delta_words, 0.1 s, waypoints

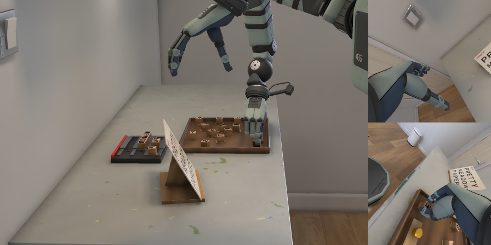R 183 514 1591, 0 100 -1, -30 -1 -95, 5, tips 13 26 104, 13 52 105, 5 37 59, -8 34 52. L 23 212 1097, 0 100 0, 100 0 9, 81, tips 13 10 103, 18 -89 104, 3 -89 105, -11 -90 102. Base. Camera 540, -1 28 96, 100 4 0

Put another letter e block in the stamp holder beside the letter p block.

R up 2 tipaway 0 close 5t501514496i502487496m500500497r500500498 L right 0 B501500500
